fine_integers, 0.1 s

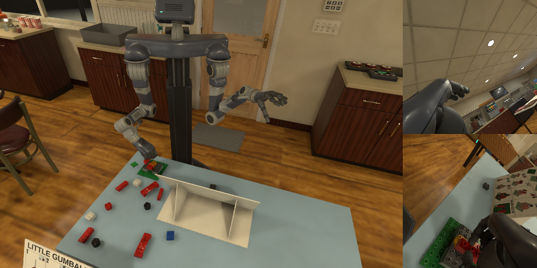R 316 -183 74, 0 -1 -100, 43 90 0, 4, tips 18 33 107, 18 59 108, 6 45 62, -10 43 56, -22 42 51. L 467 389 448, 90 24 -37, -36 -9 -93, 96, tips 15 12 123, 21 -106 124, 4 -106 125, -13 -107 122, -28 -104 102. Base. Camera 1244 -9 955, -78 10 -61, 10 99 3
31626,-18338,7393,6963,30583,-71,412,1849,3290,10678,1812,5879,10848,648,4525,6227,-973,4263,5568,-2188,4211,5053,46672,38937,44839,-16295,12518,-8405,9600,1504,1202,12307,2111,-10570,12422,401,-10624,12529,-1255,-10688,12155,-2816,-10439,10221,0,0,0

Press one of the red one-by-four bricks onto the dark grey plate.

31070,-19866,5599,7077,30572,-204,0,1966,4824,9824,2157,4316,9898,651,4447,6279,-982,4282,5543,-2139,4170,5087,46676,38933,44840,-16300,12517,-8402,9600,1501,1199,12308,2112,-10567,12423,401,-10621,12530,-1257,-10690,12154,-2817,-10437,10222,13,4,2
